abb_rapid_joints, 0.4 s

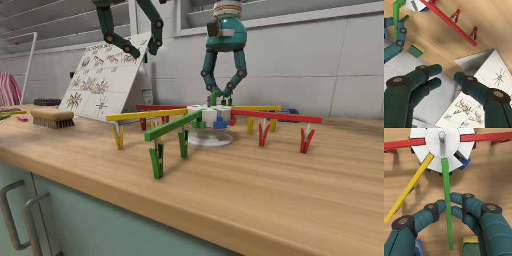R joints 115 37 -71 58 94 -97 -16, 618 -72 986, 1 2 -100, 45 89 3, 3, tips 0 -10 145, 12 10 147, -12 10 147. L joints 113 67 -67 116 69 -75 2, 577 99 1072, 66 -19 -73, -10 94 -33, 18, tips 0 18 146, 12 -17 146, -12 -17 147. Torso joints 420. Base. Head 0 14. Camera 195 0 1002, 97 0 -25, 0 -100 0
T_ROB_R: MoveAbsJ [115.1,37.0,-70.6,58.2,94.2,-97.0,-16.1], vmax, fine, tool0;
T_ROB_R: g_MoveTo 3.0;
T_ROB_R: Set_thumb [0.0,-10.4,145.2];
T_ROB_R: Set_index [11.5,9.6,146.5];
T_ROB_R: Set_middle [-11.5,9.9,146.9];
T_ROB_L: MoveAbsJ [113.1,67.0,-67.1,116.3,68.7,-74.8,2.5], vmax, fine, tool0;
T_ROB_L: g_MoveTo 17.8;
T_ROB_L: Set_thumb [0.0,17.7,145.6];
T_ROB_L: Set_index [11.5,-16.9,146.2];
T_ROB_L: Set_middle [-11.5,-17.3,147.1];
Set_torso [420.1];
Set_base [0.0,0.0,0.0];
Set_head [0.0,14.3];

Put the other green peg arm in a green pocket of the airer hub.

T_ROB_R: MoveAbsJ [112.5,37.3,-70.6,60.4,92.7,-94.8,-14.9], vmax, fine, tool0;
T_ROB_R: g_MoveTo 0.0;
T_ROB_R: Set_thumb [0.0,-0.4,141.2];
T_ROB_R: Set_index [11.5,-0.3,142.6];
T_ROB_R: Set_middle [-11.5,1.5,143.2];
T_ROB_L: MoveAbsJ [113.2,67.0,-67.0,116.3,68.7,-74.8,2.5], vmax, fine, tool0;
T_ROB_L: Set_thumb [0.0,17.8,145.6];
T_ROB_L: Set_index [11.5,-17.5,146.2];
T_ROB_L: Set_middle [-11.5,-17.4,147.0];
Set_base [-0.1,-0.2,0.0];
